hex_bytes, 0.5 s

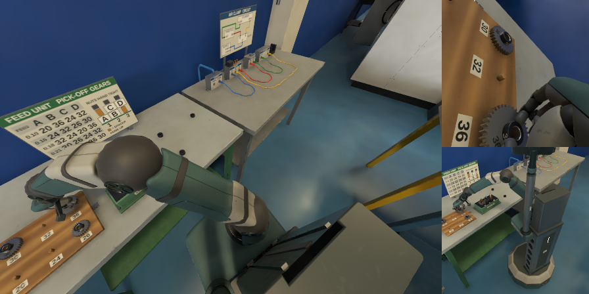R -593 582 182, -7 96 27, -97 0 -26, 12, tips 18 28 107, 17 65 108, 7 45 63. Base. Camera 1462, 0 78 62, 100 0 0

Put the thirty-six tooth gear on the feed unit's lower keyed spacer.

59052D52184D818920FFF800800800800800800800800800800800800
